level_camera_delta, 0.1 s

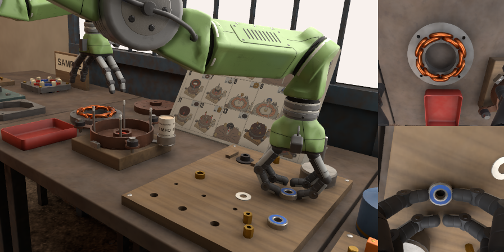R 202 307 594, 0 100 0, -96 0 28, 26, tips 19 -21 131, 18 21 131, -18 9 126, -18 -9 126. L -254 213 1007, 0 100 0, 78 0 -62, 126, tips 18 90 136, 18 -90 136, -18 -90 136, -18 90 136. Base. Camera 307, 2 30 95, 100 -6 0

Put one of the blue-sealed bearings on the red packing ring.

R490476507500500500485t500508497i500488495m500500500r500500500 L500500500500500500500t500500501i500500500m500500500r500500500 B500500500
